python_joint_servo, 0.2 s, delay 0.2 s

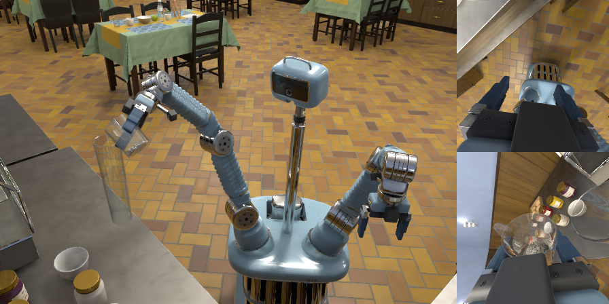R joints 65 -9 22 38 27 75 28, 374 -512 347, 93 -20 -31, -37 -46 -81, 81. L joints -30 13 -7 59 -19 115 16, 425 202 102, 0 0 -100, 0 -100 0, 94. Torso joints 246. Camera 1234 -153 843, -85 -8 -52, -9 100 0
right.servo_j([1.139, -0.158, 0.380, 0.659, 0.477, 1.312, 0.488])
right.gripper.move(0.081)
left.servo_j([-0.517, 0.222, -0.115, 1.031, -0.327, 2.010, 0.280])
left.gripper.move(0.094)
torso.move(0.246)

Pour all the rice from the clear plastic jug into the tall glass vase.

right.servo_j([1.138, -0.171, 0.361, 0.687, 0.495, 1.287, 0.490])
right.gripper.move(0.071)
